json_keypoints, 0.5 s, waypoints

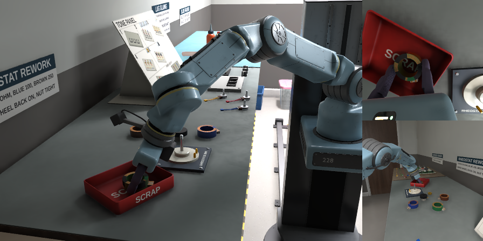R 609 -501 20, 4 -44 -90, -100 -9 0, 56. Camera 1278 -254 405, -91 -21 -35, -22 98 -2
{"arm": {"points": [604.5, -449.1, 128.2, 647.3, -497.9, 20.3, 571.3, -504.9, 20.3]}}

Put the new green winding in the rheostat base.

{"arm": {"points": [602.3, -449.6, 133.9, 647.2, -498.2, 25.9, 566.7, -505.4, 25.9]}}
